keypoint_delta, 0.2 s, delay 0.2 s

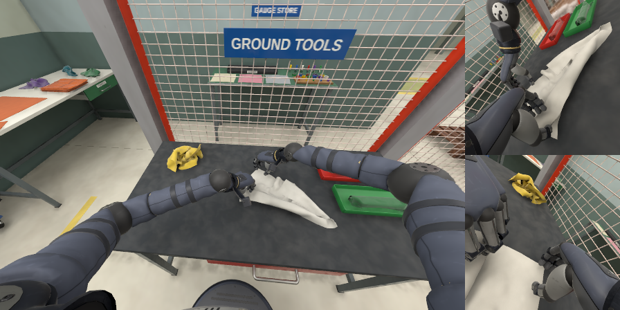R 143 597 490, -2 100 2, -69 -3 72, 35, tips 16 22 124, 21 71 125, 4 71 125, -12 71 122, -27 74 109. L 59 593 360, 6 100 5, -74 8 -67, 30, tips 15 -26 124, 21 -70 125, 4 -72 125, -12 -70 121, -28 -71 109. Base. Head 5 45. Camera 1477, 0 71 71, 100 0 0

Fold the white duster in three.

R500511500504501497497500503t500499500i501500500m500500500r500500500l500500500 L504516504490500491498503497t500500501i500500500m500502500r500503500l500502500 B500500500
